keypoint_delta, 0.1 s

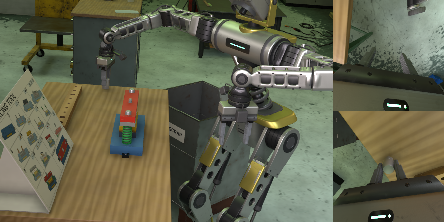R -211 802 2216, -1 100 1, -25 0 -97, 31. L 258 692 1468, 0 100 0, 98 0 22, 68. Base. Camera 833, 3 38 92, 100 -7 0

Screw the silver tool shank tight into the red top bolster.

R500493500498500489503500509 L500500500500500500500500500 B500500500
